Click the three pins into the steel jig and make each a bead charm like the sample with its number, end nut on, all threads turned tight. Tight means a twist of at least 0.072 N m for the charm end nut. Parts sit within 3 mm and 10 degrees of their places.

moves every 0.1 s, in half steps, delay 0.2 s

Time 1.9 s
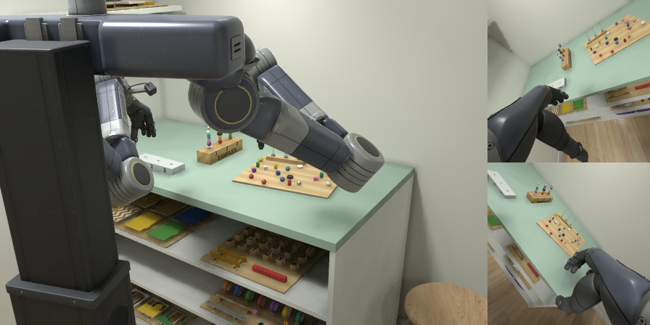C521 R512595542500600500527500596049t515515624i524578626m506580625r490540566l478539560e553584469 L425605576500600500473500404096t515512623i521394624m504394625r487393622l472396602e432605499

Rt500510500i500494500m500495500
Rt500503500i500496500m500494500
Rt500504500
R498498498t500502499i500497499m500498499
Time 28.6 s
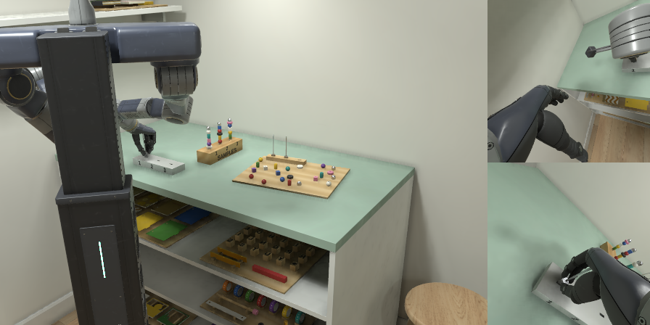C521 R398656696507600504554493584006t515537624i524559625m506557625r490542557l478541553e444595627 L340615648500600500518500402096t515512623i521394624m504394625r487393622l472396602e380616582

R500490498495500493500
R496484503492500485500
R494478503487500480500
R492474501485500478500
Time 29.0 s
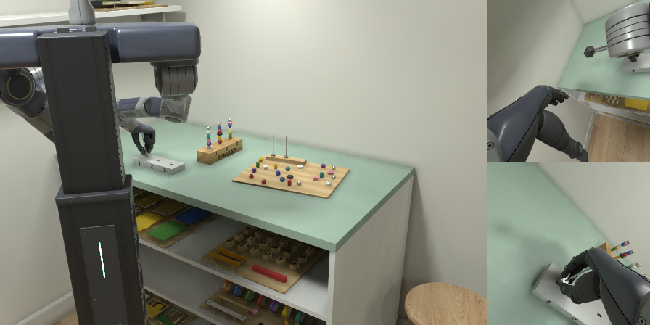C521 R398655697511599501553493584006t516537624i524560625m506557625r490542557l478541553e442594627 L340615648500600500518500402096t515512623i521394624m504394625r487393622l472396602e380616582

R494474501485500480500
R498484498492500487500
R500494498497500496500t500504499i499498499m500499500
R504498497r500500501
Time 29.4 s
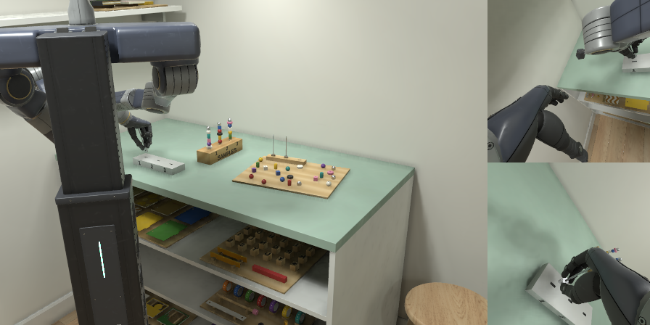C521 R396650697526596491552494585006t516537624i524560625m506557625r490542557l478541553e428586627 L339615648500600500518500402096t515512623i521394624m504394625r487393622l472396602e380616582

Rl501499501
Rr500499502
R502500498502500502500
R503506495503498510500
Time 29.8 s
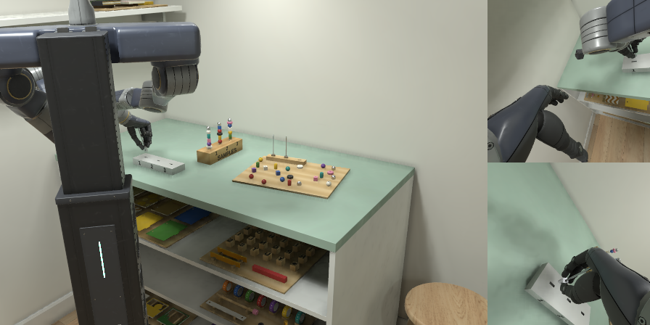C521 R397650697527596490553494585007t516537624i524560625m506557625r490542558l479541553e426585627 L340615648500600500518500402096t515512623i521394624m504394625r487393622l472396602e380616582

R505514493504496516500
R505518493504498512500
R503516495t500505498i500497499m500498499
R502512498500500502500r500501499
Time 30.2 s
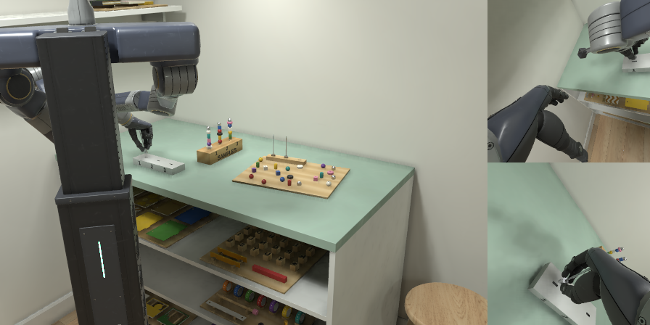C521 R397653697520598493551496586007t516537624i524560625m506557625r490541559l479540554e433589628 L339615648500600500518500402096t515512623i521394624m504394625r487393622l472396602e380616582

R500510498
R500506498i499497499
R500504498
R500502498t501506499l500501499
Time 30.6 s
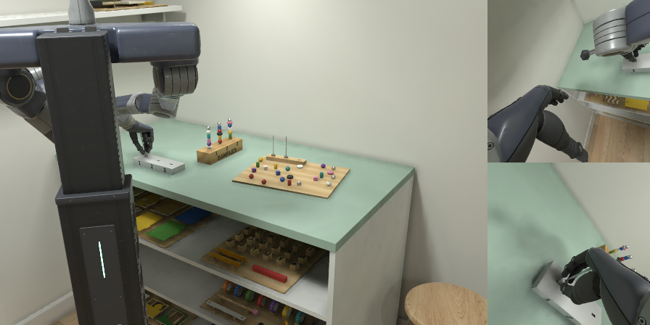C521 R397656697518598493551496586006t515537624i524560625m506557625r490542559l479540554e434590627 L339615648500600500518500402096t515512623i521394624m504394625r487393622l472396602e380616582

R500500498502500502500
R502500498507500509500i499496499
R505500495513500516500r499500499
R511500492513500520500t500506498
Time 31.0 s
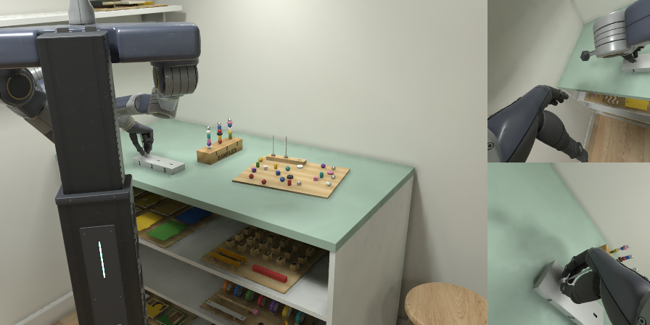C521 R396656697517598494552496586006t516537624i524560625m506557625r490542558l479541553e433591627 L339615648500600500518500402096t515512623i521394624m504394625r487393622l472396602e380616582

R511502492513500518500e556518498
R507502495508500511500e530510498
R501500496503500504500e508504499
hold
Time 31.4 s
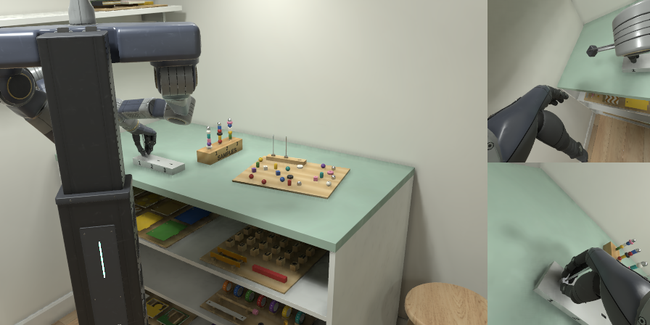C521 R397657696504600504552495585006t516537624i523560625m506556625r490542558l478541553e446596627 L340615648500600500518500402096t515512623i521394624m504394625r487393622l472396602e380615582

hold
hold
R502498498
Rt500503499i500498499m500499500
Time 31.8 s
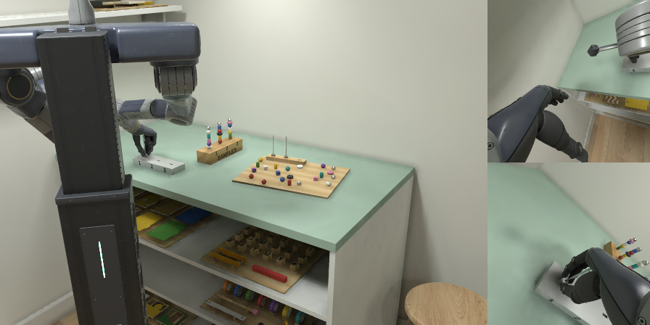C521 R397657696503600504552495585006t515537624i523560625m506556625r490542558l478541553e447596627 L339615648500600500518500402096t515512623i521394624m504394625r487393622l472396602e380616582

Rt499500500i500499500m500499500
Rt500499500i500502500m500502500
Rt500498500i500503500m500503500
hold
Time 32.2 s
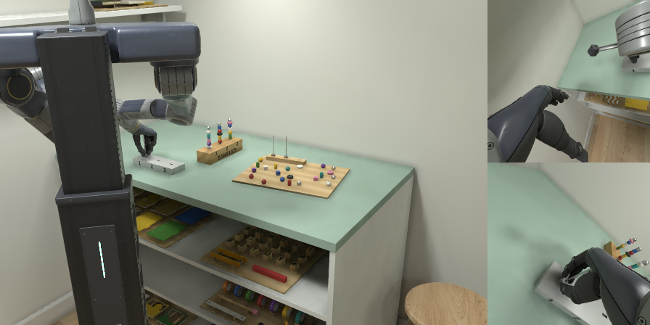C521 R397657696503600504552495585008t515536625i524560625m506557625r490542558l478541553e447596627 L339615648500600500518500402096t515512623i521394624m504394625r487393622l472396602e380616582

Ri500501500
R500496500498504502500t500498500i500498500m500501500r500500502l500500501
R500490500493512505500m500501500r500500503
R500488500493514507500t500505500i500496500m500495500r500498508l501498507
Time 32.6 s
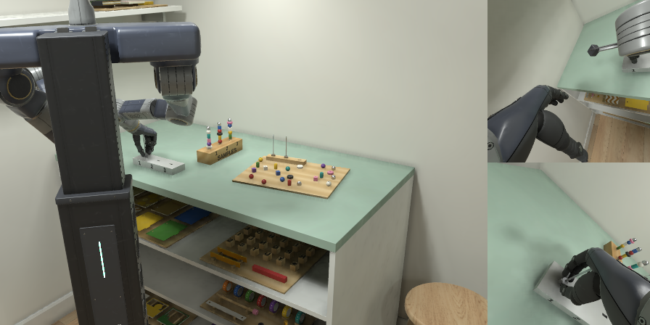C521 R398657696503600504552495585012t515534624i524563625m506559625r490542558l478541553e447596627 L340615648500600500518500402096t515512623i521394624m504394625r487393622l472396602e380616582

Rt500505500i500496500m500495500
Rt500505500i500496500m500495500
Rt500505500i500496500m500495500
Rt500500499i500496500m500495500
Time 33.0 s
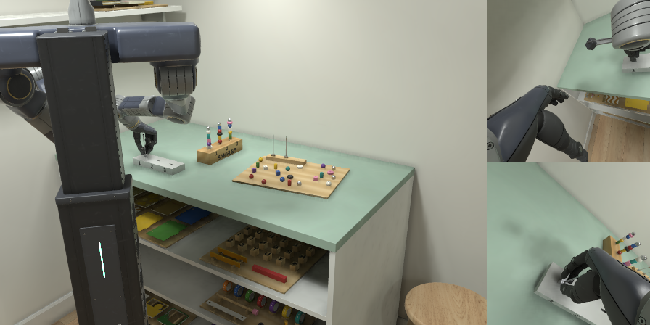C521 R397656696499600500558500581005t515537625i524558625m506556625r490540566l479539559e446595627 L339615648500600500518500402096t515512623i521394624m504394625r487393622l472396602e380616582

Rt500499499i500496500m500500499
Ri500496500
Rt500503500i499500500m500498499
Rt500507498i499499499m500495499r500500498l500500498
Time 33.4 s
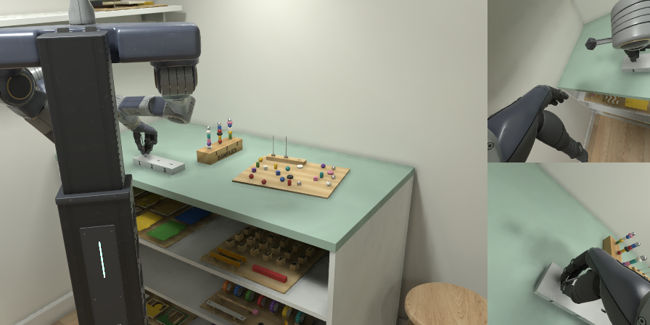C521 R397655696500600500558500581001t515537624i524554625m506553625r490540566l479539560e446595627 L340615648500600500518500402096t515512623i521394624m504394625r487393622l472396602e380616582

Rt500506499r500500497
R502500498t500505499l500500497
R502506498t501505499i500497499r500500497
R500510498t501506498r500500497l501501498
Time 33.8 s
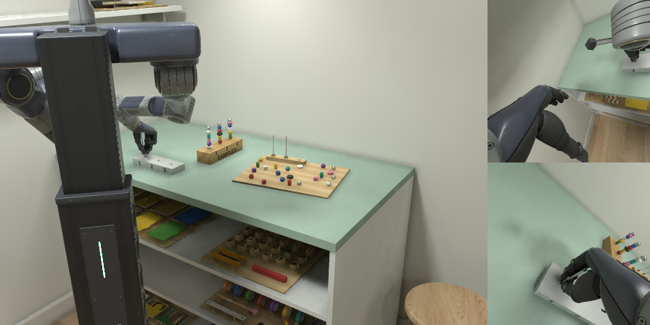C521 R397655696500600500558500581000t515540624i523554625m507551625r490540564l479539558e445595627 L340615648500600500518500402096t515512623i521394624m504394625r487393622l472396602e380616582

R499512496m499497499l501501498
R499514496t501506497i499496498m499496498r500500497l501501498
R501518496t501507497i498495498l500500498
R501522496t501508497r500501497l500500498
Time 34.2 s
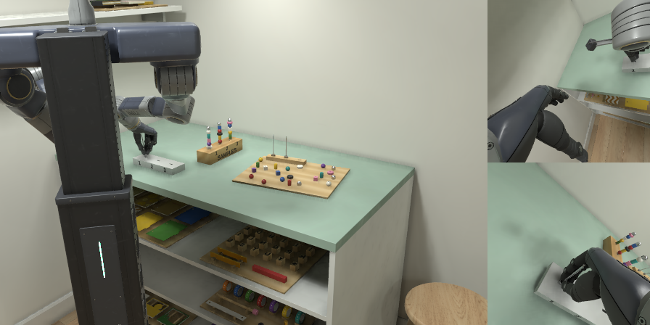C521 R397656697499600501558499581000t515541624i524554625m506550624r490540561l479540555e445595627 L340615648500600500518500402096t515512623i521394624m504394625r487393622l472396602e380615582

R501526496i499496499l500500498
R501530496t501509497r500501498l500501498
R501530496
R501534496
